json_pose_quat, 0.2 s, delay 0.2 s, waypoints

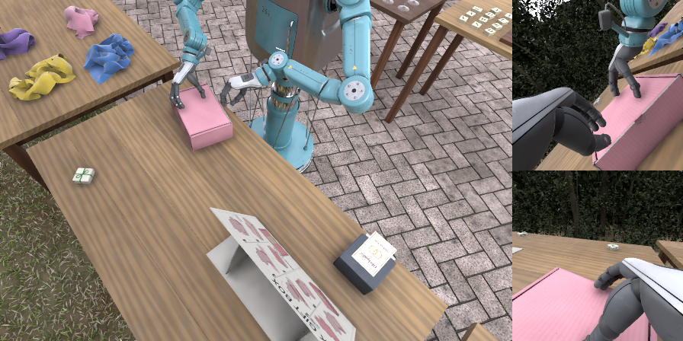R 511 -53 877, 13 61 -78, 98 -19 2, 81, tips 2 -8 121, 21 84 125, 6 91 125. L 426 68 905, 38 -19 -91, -81 40 -42, 15, tips 15 -33 124, 21 -61 125, 4 -65 126. Base. Camera 948 681 1669, -42 -36 -83, -71 71 4
{"right": {"position": [0.511, -0.053, 0.877], "rotation": [0.204, -0.725, -0.605, -0.258], "gripper": 0.081, "thumb": [0.002, -0.008, 0.121], "index": [0.021, 0.084, 0.125], "middle": [0.006, 0.091, 0.125]}, "left": {"position": [0.426, 0.068, 0.905], "rotation": [0.116, -0.515, 0.829, -0.184], "gripper": 0.015, "thumb": [0.015, -0.033, 0.124], "index": [0.021, -0.061, 0.125], "middle": [0.004, -0.065, 0.126]}, "base": [0.000, 0.000, 0.000]}

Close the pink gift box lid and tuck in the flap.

{"right": {"position": [0.508, -0.052, 0.868], "rotation": [0.209, -0.727, -0.604, -0.251], "gripper": 0.039, "thumb": [0.016, 0.023, 0.124], "index": [0.021, 0.072, 0.124], "middle": [0.005, 0.079, 0.125]}, "left": {"position": [0.427, 0.071, 0.906], "rotation": [0.111, -0.515, 0.831, -0.179], "gripper": 0.014, "thumb": [0.016, -0.033, 0.124], "index": [0.022, -0.061, 0.125], "middle": [0.004, -0.060, 0.125]}, "base": [0.000, 0.000, 0.001]}
